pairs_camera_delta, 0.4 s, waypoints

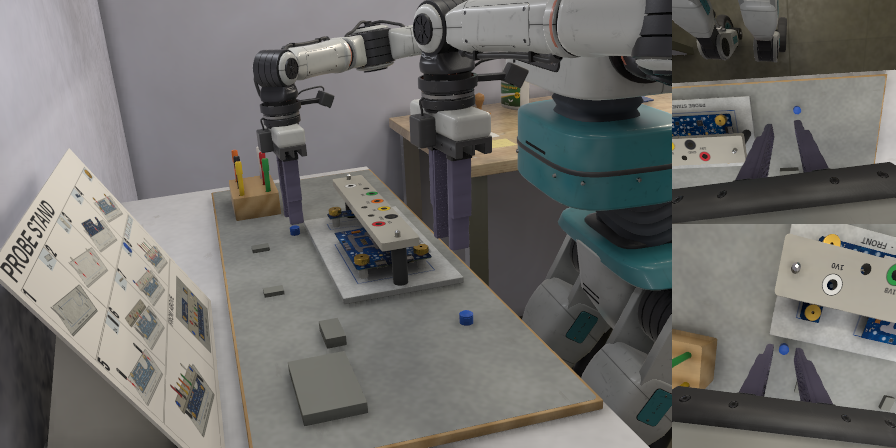R -77 -19 1237, 9 93 35, 28 32 -91, 34. L 148 12 881, 8 93 36, 30 32 -90, 34. Base. Camera 461, -9 -93 -35

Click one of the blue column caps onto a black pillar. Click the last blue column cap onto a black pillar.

R: position x=+0 y=+3 z=+1 rotation rx=-0.1 ry=-0.1 rz=+0.1 | L: position x=+17 y=+62 z=-5 rotation rx=+0.4 ry=+10.1 rz=+3.4 | base forward=+0 left=+0 turn_left=+0.0
